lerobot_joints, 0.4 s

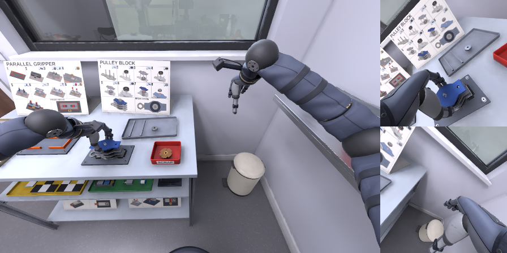R joints 88 29 -64 92 -124 95 -126, 619 -112 203, 0 0 -100, 100 0 0, 96, tips 15 -12 123, 21 106 124, 4 106 125, -13 107 122, -28 104 102. L joints 90 90 -90 126 63 -64 49, 457 389 76, 0 0 -100, -99 -12 0, 53, tips 15 -12 125, 24 -80 125, 7 -80 125, -10 -42 56, -22 -41 51. Torso joints 631. Base. Camera 134 9 490, 74 8 -66, 11 -99 0
{"right_j1.pos": 87.6, "right_j2.pos": 28.7, "right_j3.pos": -63.9, "right_j4.pos": 92.3, "right_j5.pos": -123.7, "right_j6.pos": 95.1, "right_j7.pos": -126.0, "right_grip.pos": 100, "right_thumb_x.pos": 15.0, "right_thumb_y.pos": -12.0, "right_thumb_z.pos": 123.1, "right_index_x.pos": 21.1, "right_index_y.pos": 105.6, "right_index_z.pos": 124.2, "right_middle_x.pos": 4.0, "right_middle_y.pos": 106.3, "right_middle_z.pos": 125.3, "right_ring_x.pos": -12.5, "right_ring_y.pos": 106.7, "right_ring_z.pos": 121.6, "right_little_x.pos": -28.1, "right_little_y.pos": 104.3, "right_little_z.pos": 102.2, "left_j1.pos": 90.3, "left_j2.pos": 90.3, "left_j3.pos": -90.3, "left_j4.pos": 125.9, "left_j5.pos": 63.1, "left_j6.pos": -63.8, "left_j7.pos": 48.8, "left_grip.pos": 55, "left_thumb_x.pos": 15.3, "left_thumb_y.pos": -11.7, "left_thumb_z.pos": 124.6, "left_index_x.pos": 23.5, "left_index_y.pos": -79.7, "left_index_z.pos": 125.3, "left_middle_x.pos": 6.6, "left_middle_y.pos": -79.6, "left_middle_z.pos": 125.2, "left_ring_x.pos": -10.4, "left_ring_y.pos": -41.9, "left_ring_z.pos": 56.3, "left_little_x.pos": -21.8, "left_little_y.pos": -41.1, "left_little_z.pos": 51.3, "t1.pos": 630.9, "forward.pos": 0.0, "left.pos": 0.0, "turn_left.pos": 0.0}

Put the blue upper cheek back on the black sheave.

{"right_j1.pos": 87.6, "right_j2.pos": 28.7, "right_j3.pos": -63.9, "right_j4.pos": 92.3, "right_j5.pos": -123.7, "right_j6.pos": 95.1, "right_j7.pos": -126.0, "right_grip.pos": 100, "right_thumb_x.pos": 14.9, "right_thumb_y.pos": -12.0, "right_thumb_z.pos": 123.1, "right_index_x.pos": 21.1, "right_index_y.pos": 105.6, "right_index_z.pos": 124.3, "right_middle_x.pos": 3.9, "right_middle_y.pos": 106.3, "right_middle_z.pos": 125.3, "right_ring_x.pos": -12.6, "right_ring_y.pos": 106.7, "right_ring_z.pos": 121.6, "right_little_x.pos": -28.2, "right_little_y.pos": 104.3, "right_little_z.pos": 102.2, "left_j1.pos": 89.6, "left_j2.pos": 90.1, "left_j3.pos": -90.7, "left_j4.pos": 125.9, "left_j5.pos": 62.1, "left_j6.pos": -63.1, "left_j7.pos": 49.4, "left_grip.pos": 40, "left_thumb_x.pos": 16.1, "left_thumb_y.pos": -29.7, "left_thumb_z.pos": 122.5, "left_index_x.pos": 22.7, "left_index_y.pos": -70.9, "left_index_z.pos": 124.4, "left_middle_x.pos": 6.3, "left_middle_y.pos": -70.2, "left_middle_z.pos": 123.3, "left_ring_x.pos": -10.2, "left_ring_y.pos": -41.7, "left_ring_z.pos": 56.3, "left_little_x.pos": -21.1, "left_little_y.pos": -40.6, "left_little_z.pos": 51.6, "t1.pos": 630.9, "forward.pos": 0.0, "left.pos": 0.0, "turn_left.pos": 0.0}
